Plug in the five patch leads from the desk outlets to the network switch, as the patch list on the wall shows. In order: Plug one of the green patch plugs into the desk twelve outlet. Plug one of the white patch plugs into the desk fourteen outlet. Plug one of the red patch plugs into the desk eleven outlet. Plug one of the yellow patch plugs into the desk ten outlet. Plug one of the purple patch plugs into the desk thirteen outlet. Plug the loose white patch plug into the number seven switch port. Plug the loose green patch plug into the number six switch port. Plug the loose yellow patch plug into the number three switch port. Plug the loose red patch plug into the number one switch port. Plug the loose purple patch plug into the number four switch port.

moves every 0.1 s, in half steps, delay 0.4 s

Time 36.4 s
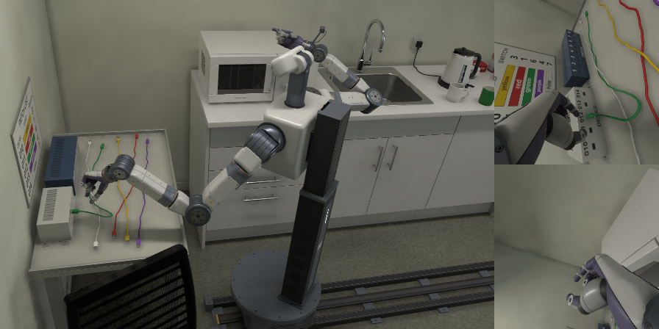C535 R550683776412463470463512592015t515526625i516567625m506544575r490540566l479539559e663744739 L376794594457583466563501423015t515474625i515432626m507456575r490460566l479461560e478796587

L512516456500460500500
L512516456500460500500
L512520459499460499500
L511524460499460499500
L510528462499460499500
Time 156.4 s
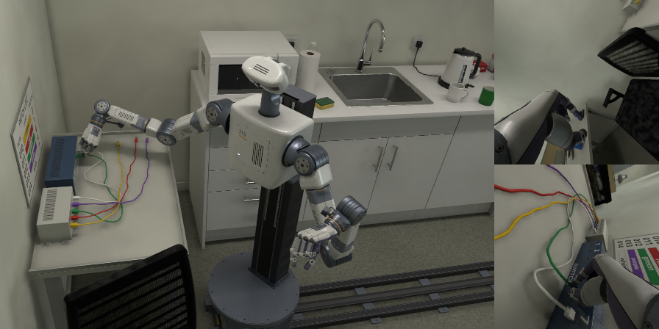C535 R343812690447584488523500403000t516538625i516554626m507544565r490542557l478541552e436783702 L562757490477578443591539516015t515474624i515431625m506456574r490459566l478461559e605801549

Rr500500502
Rr500500502l501500502
R500498500
R504484501r500499501
R510466501l500500501
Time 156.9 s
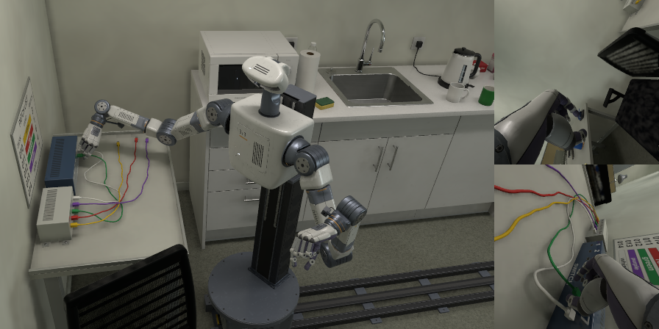C535 R343812690447584488523500403016t515525624i515569625m506543574r490541564l479539557e436783702 L562757490477578443591539516015t515474624i515431625m506456574r490459566l478461559e605801549

R517450503500508500500
R524442504500518500500
R530444507500528500500
R533450507499536499500
R533460515499540499500
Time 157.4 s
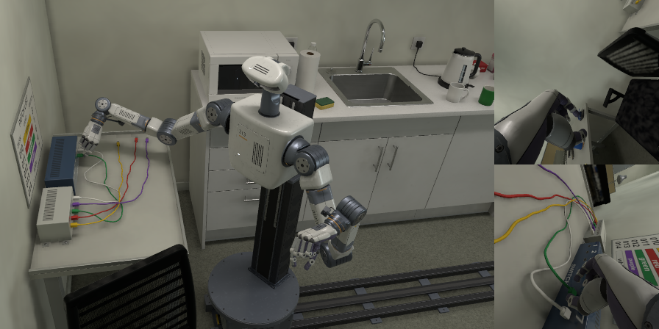C535 R344808691447584488522500403015t515526624i516568625m506543574r490540566l479539559e437783703 L562757490477578443591539516015t515474624i515431625m506456574r490459566l478461559e605801549

R534472525499540499500
R534484536500540500500
R533494544500540500500
R527504546500540500500
R524510549499540499500
